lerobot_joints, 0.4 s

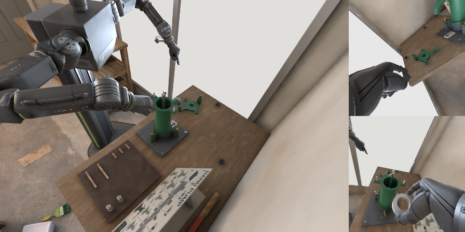R joints 56 100 -52 122 119 -55 -4, 388 -321 356, -15 29 -94, 89 45 0, 31, tips 13 9 105, 13 67 106, 6 37 53, -9 35 47, -18 35 43. L joints 100 84 -121 127 58 -39 32, 429 285 203, 0 0 -100, -91 42 0, 0, tips 28 -65 80, 24 -89 104, 5 -34 54, -8 -31 49, -19 -32 46. Torso joints 798. Base. Camera 536 -730 839, -3 64 -77, 99 14 7
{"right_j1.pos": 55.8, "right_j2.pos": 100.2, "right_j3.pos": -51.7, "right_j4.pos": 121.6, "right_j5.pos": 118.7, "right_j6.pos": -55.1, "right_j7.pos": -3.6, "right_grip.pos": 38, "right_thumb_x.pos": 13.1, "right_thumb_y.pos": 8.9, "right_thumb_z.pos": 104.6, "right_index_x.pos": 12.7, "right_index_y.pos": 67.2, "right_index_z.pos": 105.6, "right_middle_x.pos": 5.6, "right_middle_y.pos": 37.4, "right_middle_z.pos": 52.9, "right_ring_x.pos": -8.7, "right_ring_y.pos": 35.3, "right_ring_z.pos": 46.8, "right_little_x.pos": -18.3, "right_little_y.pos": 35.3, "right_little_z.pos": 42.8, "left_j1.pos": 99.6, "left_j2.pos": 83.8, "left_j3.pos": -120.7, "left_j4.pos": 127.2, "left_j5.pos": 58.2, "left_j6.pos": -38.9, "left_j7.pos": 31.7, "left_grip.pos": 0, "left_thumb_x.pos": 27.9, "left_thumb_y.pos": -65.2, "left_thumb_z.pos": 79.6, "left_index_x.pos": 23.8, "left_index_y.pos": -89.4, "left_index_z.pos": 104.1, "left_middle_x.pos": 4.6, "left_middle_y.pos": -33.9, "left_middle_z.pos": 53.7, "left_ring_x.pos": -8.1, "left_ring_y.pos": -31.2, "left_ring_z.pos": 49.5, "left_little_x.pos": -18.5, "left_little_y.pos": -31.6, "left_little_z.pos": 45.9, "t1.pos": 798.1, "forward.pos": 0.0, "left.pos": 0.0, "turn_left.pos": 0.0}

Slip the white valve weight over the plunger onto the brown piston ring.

{"right_j1.pos": 59.2, "right_j2.pos": 78.3, "right_j3.pos": -44.0, "right_j4.pos": 128.2, "right_j5.pos": 89.1, "right_j6.pos": -65.3, "right_j7.pos": 39.9, "right_grip.pos": 20, "right_thumb_x.pos": 14.0, "right_thumb_y.pos": 22.4, "right_thumb_z.pos": 103.4, "right_index_x.pos": 13.8, "right_index_y.pos": 54.6, "right_index_z.pos": 104.2, "right_middle_x.pos": 5.6, "right_middle_y.pos": 37.5, "right_middle_z.pos": 52.9, "right_ring_x.pos": -8.9, "right_ring_y.pos": 35.4, "right_ring_z.pos": 46.7, "right_little_x.pos": -18.0, "right_little_y.pos": 35.3, "right_little_z.pos": 42.7, "left_j1.pos": 99.4, "left_j2.pos": 83.7, "left_j3.pos": -120.8, "left_j4.pos": 127.1, "left_j5.pos": 57.9, "left_j6.pos": -38.6, "left_j7.pos": 31.8, "left_grip.pos": 0, "left_thumb_x.pos": 27.9, "left_thumb_y.pos": -65.3, "left_thumb_z.pos": 79.1, "left_index_x.pos": 24.4, "left_index_y.pos": -92.8, "left_index_z.pos": 102.4, "left_middle_x.pos": 4.6, "left_middle_y.pos": -34.2, "left_middle_z.pos": 54.0, "left_ring_x.pos": -8.0, "left_ring_y.pos": -31.0, "left_ring_z.pos": 49.9, "left_little_x.pos": -17.8, "left_little_y.pos": -31.7, "left_little_z.pos": 46.6, "t1.pos": 799.5, "forward.pos": 0.0, "left.pos": -0.1, "turn_left.pos": 0.0}
